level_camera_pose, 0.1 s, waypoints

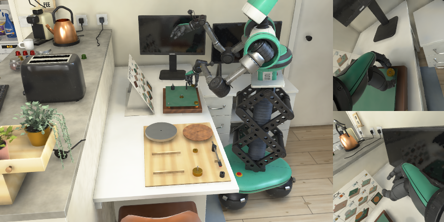R 37 653 2191, -68 64 -36, -47 -1 88, 20, tips 14 23 124, 15 71 126, 7 44 74, -10 40 66, -22 39 59. L 168 964 2071, -2 100 0, 50 1 -87, 42, tips 15 -18 124, 23 -75 125, 6 -75 125, -10 -40 66, -22 -40 59. Base. Camera 1034, -1 49 87, 100 2 0
R509663798432564464453499588020t500500500i500500500m500500500r500500500l500500500 L542741768498600500550501413042t500500500i500500500m500500500r500500500l500500500 B500500500

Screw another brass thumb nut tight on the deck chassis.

R509663798431563464453500588019r500500499l500500499 L542741768498600499590501456042t499500500
